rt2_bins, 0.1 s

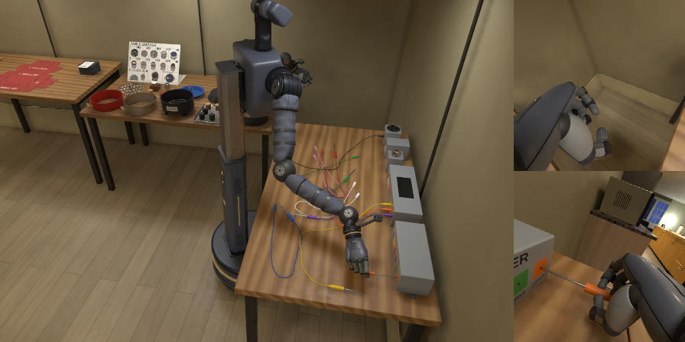R 136 -856 881, 13 -48 -87, -46 -80 38, 2, tips 18 34 106, 18 57 108, 7 45 62, -10 43 56, -22 42 50. L 441 350 1024, 14 -31 -94, -91 -42 0, 12, tips 17 -27 107, 17 -66 108, 6 -44 74, -10 -40 66, -21 -39 60. Base. Camera -518 -1590 2032, 25 76 -60, 95 -32 -1

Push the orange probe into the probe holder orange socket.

0 129 127 128 128 128 128 255 128 128 128 128 128 128 128 128 128 128 128 128 128 128 128 128 128 128 128 128 128 222 128 128 128 128 128 128 128 128 128 128 128 128 128 128 128 128 128 128
